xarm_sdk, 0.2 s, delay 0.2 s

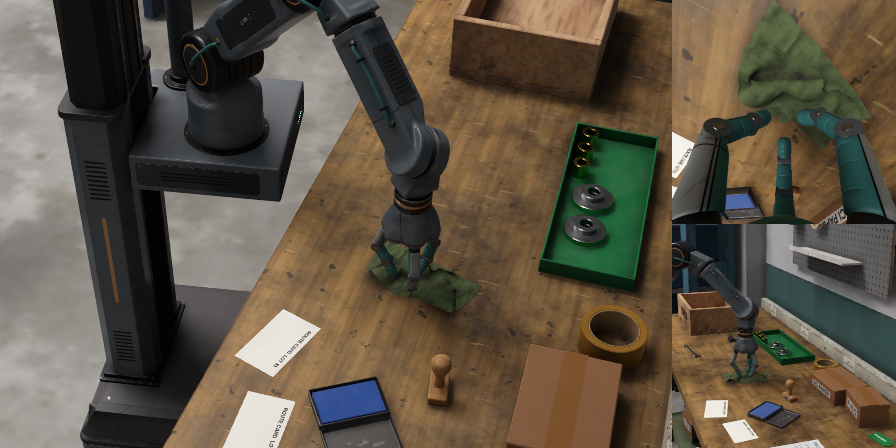R 438 -364 46, -1 1 -100, 96 -28 -1, 35, tips 0 -25 147, 22 13 147, -22 13 147. Camera 477 -1716 1316, -9 75 -65, 99 13 1
arm.set_servo_cartesian([437.8, -364.2, 45.6, -179.6, -0.2, 74.0])
arm.set_gripper_position(210)
arm.move_thumb(0.0, -25.4, 146.9)
arm.move_index(22.5, 12.9, 146.9)
arm.move_middle(-21.7, 13.0, 146.6)

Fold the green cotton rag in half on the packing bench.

arm.set_servo_cartesian([437.5, -364.3, 18.1, -179.7, -0.1, 73.9])
arm.move_index(22.6, 12.8, 146.8)
arm.move_middle(-21.6, 13.0, 146.7)
